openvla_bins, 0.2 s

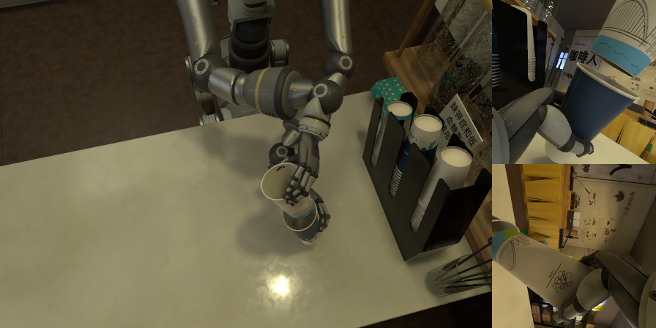R 80 42 881, -73 60 31, 37 74 -56, 76, tips 12 -4 105, 18 85 105, 3 84 105, -11 79 102, -23 80 90. L 156 158 1078, -15 98 -9, -91 -10 40, 62, tips 13 -2 105, 18 -76 105, 3 -76 105, -11 -74 102, -23 -72 92. Camera 1156, 2 -41 -91

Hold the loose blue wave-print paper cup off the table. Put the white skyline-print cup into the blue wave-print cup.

136 137 145 125 120 134 191 128 128 128 128 128 128 128 128 128 128 128 128 128 128 128 128 128 128 128 128 128 148 128 128 128 128 128 128 128 128 128 128 128 128 128 128 128
